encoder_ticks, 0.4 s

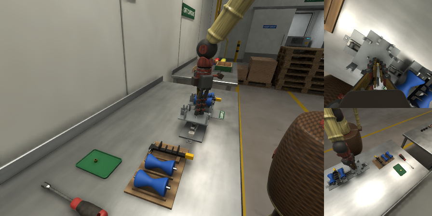R joints -12 18 27 104 0 31 -48, 525 111 78, -1 0 -100, 87 -50 0, 6. Torso joints 276. Base. Camera 156 702 411, 65 -62 -44, -68 -74 3
1906,2249,2358,3230,2047,2405,1505,6,276,0,0,2048

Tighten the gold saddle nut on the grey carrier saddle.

1907,2245,2364,3228,2049,2405,2105,0,276,0,0,2048
